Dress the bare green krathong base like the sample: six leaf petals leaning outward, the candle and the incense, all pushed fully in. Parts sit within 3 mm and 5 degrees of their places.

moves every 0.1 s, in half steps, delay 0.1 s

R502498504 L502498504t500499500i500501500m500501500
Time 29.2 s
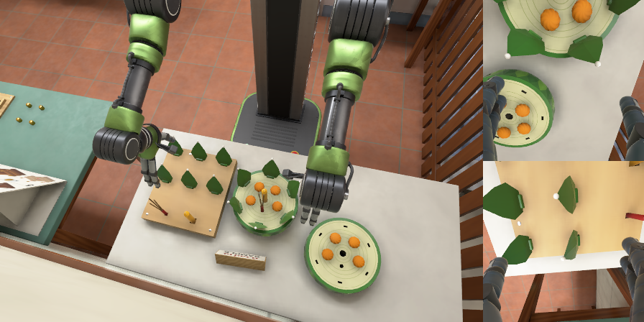C564 R424691343500600500474500403126t500425646i512574647m488574647e441605405 L531691315500600500526500597126t500575645i512426647m488426647e547605376

R513500498490498502500 L507496498497490503500t500491500i500509500m500509500
R532500494475496504500 L516492488493474505500t500488500i500512500m500512500
R544492502459496506500 L527486479489460509500t500489500i500511500m500511500
R544478523449496508500 L536484476488452511500t500489500i500511500m500511500
R539470543447496511500 L538484475486448512500t500496500i500501500m500501500
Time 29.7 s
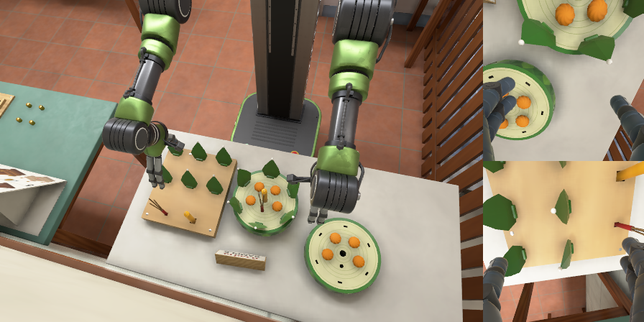C564 R429691342498599485476485404126t500425646i512574647m488574647e445613414 L533690312497600496510504599107t500563646i512439647m488439647e550606377

R533486583458496511500 L540482471484442515500t500489501i500508501m500508501
R528510622469496510500 L542480468483436519500t500496500i500504500m500504500
R525526654482498508500 L545478462480432522500i500503499m500503499
R527528667488498508500 L548478462480432525500t500500499i500502499m500502499
R531526668 L548478465479432527500t500490500i500507500m500507500
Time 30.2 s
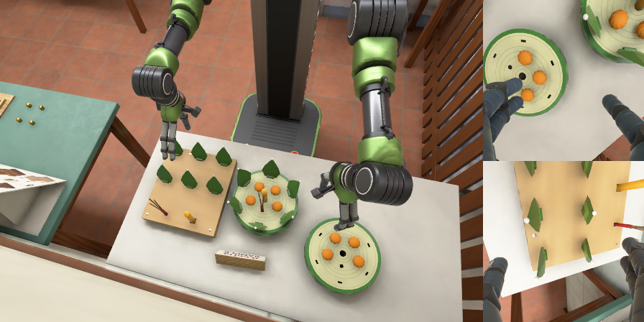C564 R435690363492591460480459411126t500425646i512574647m488574647e454630451 L542686304490598481464514592092t500555646i512446647m488446647e559612383

R538530667501498501500 L548478465477432528500t500499500i500501500m500501500
R541536664507498498500 L548478465476434530500
R541540661511498497500 L546478464475434531500
R538540661514498496500 L545478465472436531500i500499500m500499500
R538540661518498498500 L545478465472436531500
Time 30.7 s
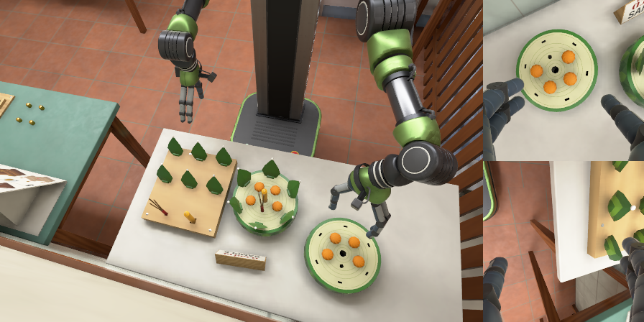C564 R442697395491592461482460410126t500425646i512574647m488574647e461630485 L551682296485591461425515564088t500553646i512447647m488447647e568619392

R537540662520498496500 L544478467470438530500
R535540661522498496500 L544478467469440531500
R534536663524498495500 L537480471472450526500
R534534663524498495500 L530484479476460521500
R533530664524498495500 L518490486484476512500
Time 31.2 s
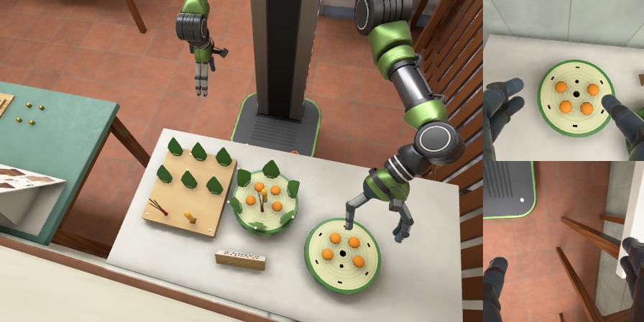C564 R451706433495597476482476405126t500425646i512574647m488574647e465623509 L562677287490576436402503519089t500553646i512447647m488447647e570624404

R533526664527498494500
R531520663527498494500 L503496500496496502500
R529516659527498494500
R524510638521498495500
R520506609517498496500
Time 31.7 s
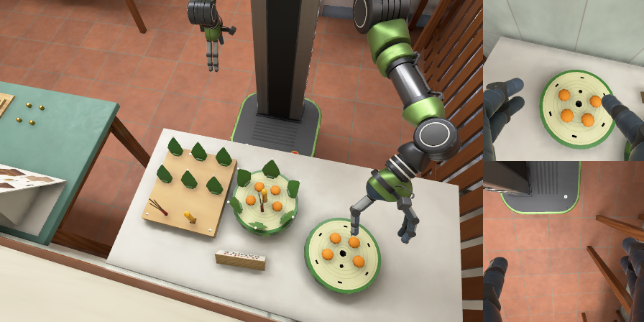C564 R458711468499600495483495402126t500425646i512574647m488574647e468612526 L563676286492572431401500511089t500553646i512447647m488447647e570626407

R512502567
R506500532506500500500
hold
R500500503
hold
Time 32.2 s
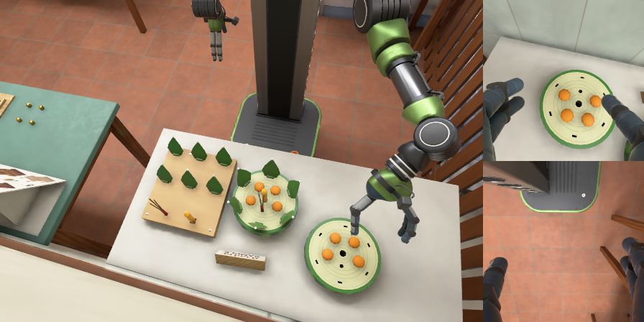C564 R460712480500600501484501401126t500425646i512574647m488574647e467607532 L563676286492572431401500511089t500553646i512447647m488447647e570626407

hold
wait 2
R500500503
L497498503
hold
hold
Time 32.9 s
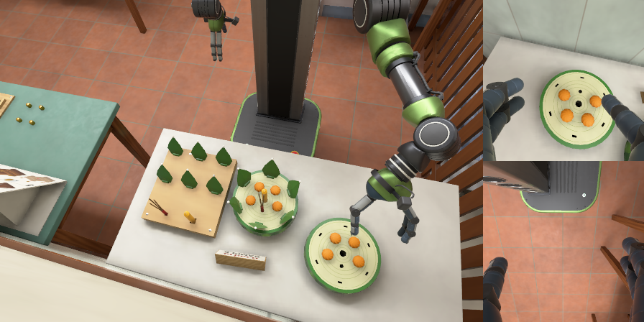C564 R460712480500600501484501401126t500425646i512574647m488574647e467607532 L563676286492572431401500511089t500553646i512447647m488447647e570626407

hold
L501498501
B507498500
B521495501
B536492502
B545491503
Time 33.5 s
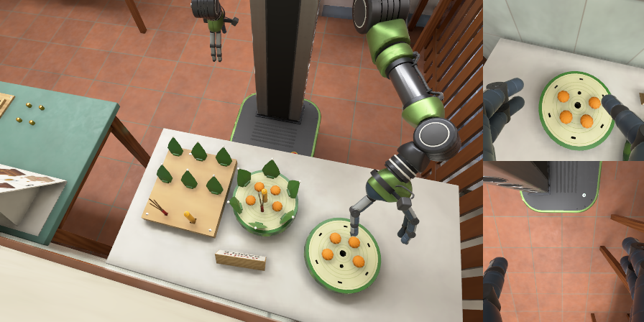C564 R459712478500600500484500401126t500425646i512574647m488574647e465607529 L563675285492572431401500511089t500553646i512447647m488447647e569626404

L491508486 B548490502
B545490502
B536492502
B521495501
hold
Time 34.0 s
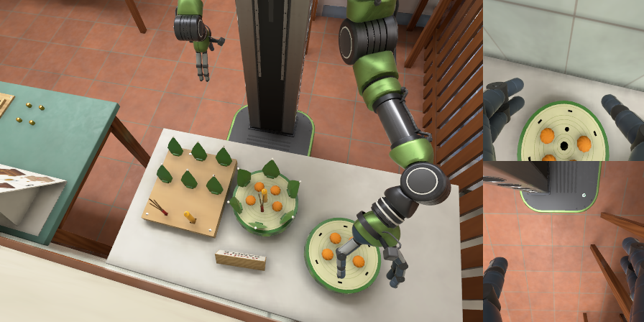C564 R447712454500600501485501401126t500425646i512574647m488574647e454607508 L552677261493572431401500510089t500553646i512447647m488447647e559626384

hold
hold
hold
hold
hold
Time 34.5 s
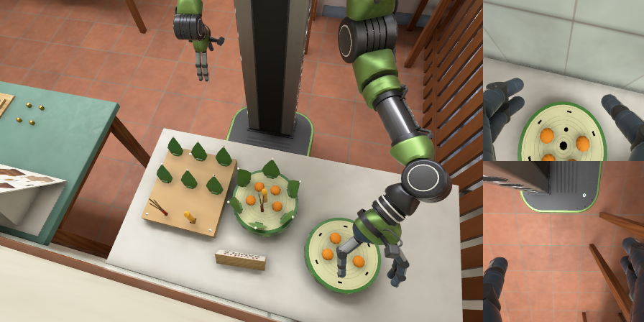C564 R447712456500600500485500401126t500425646i512574647m488574647e454607507 L553675263493572431401500510089t500553646i512447647m488447647e558626383

hold
hold
hold
hold
hold
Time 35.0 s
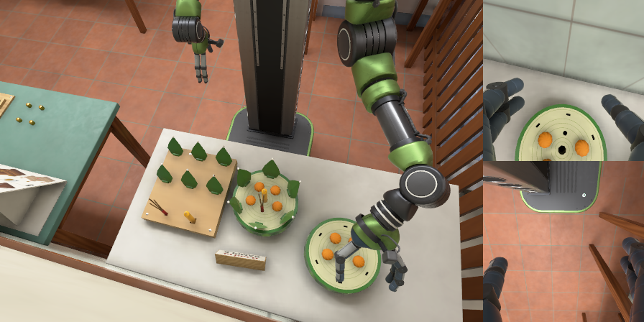C564 R447712454500600501484501401126t500425646i512574647m488574647e454607507 L552676262493572431401500510089t500553646i512447647m488447647e558626383

hold
hold
R499508501e500508500 L499506501e500508500
R500522503e500520500 L500520503e500522500
R500538503e500538500 L500536503e500538500
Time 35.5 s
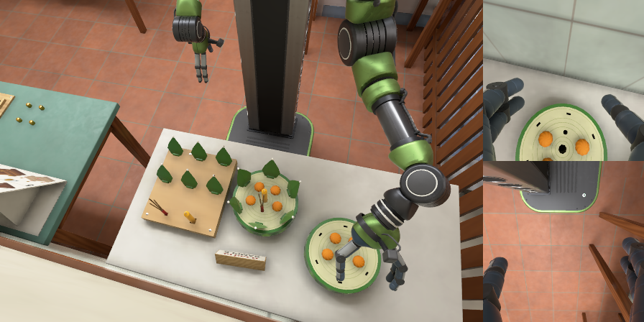C564 R447712455500600501485501401126t500425646i512574647m488574647e454607507 L552676262493572431401500510089t500553646i512447647m488447647e558626383

R500552503e500550497 L500552503e500548500
R500562500e500556494 L500562500e501552499
R500560500e500556497 L500560500e500552500
R500558500e500556497 L500556500e500552500
R499554501e500552500 L500550503e500552500
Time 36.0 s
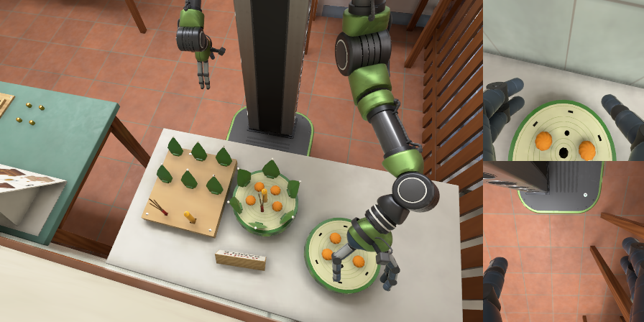C564 R447723455500600501484501401126t500425646i512574647m488574647e454617506 L552687262493572431401500510089t500553646i512447647m488447647e558635382

R499552501e500552500 L500548503e500552500
R499550501e500552500 L500548503e500552500
R500550500e500552500 L500550503e500552500
R501550501e499550501 L499550501e500552500
R501548501e500550503 L499548501e500552500
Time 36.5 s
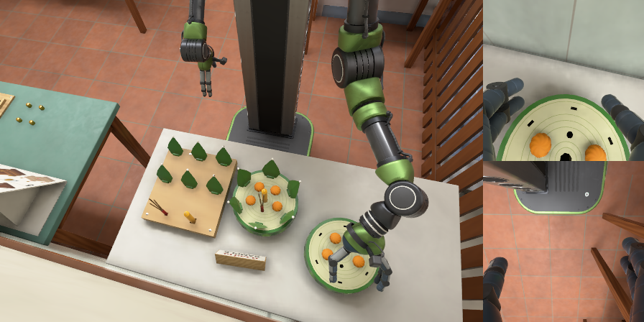C564 R447734455500600501485501401126t500425646i512574647m488574647e454628506 L552698262493572431401500510089t500553646i512447647m488447647e558647383

R500540503e500546506 L499538501e499552501
R499524501e500532506 L500522503e499538501
hold
L501500501
hold
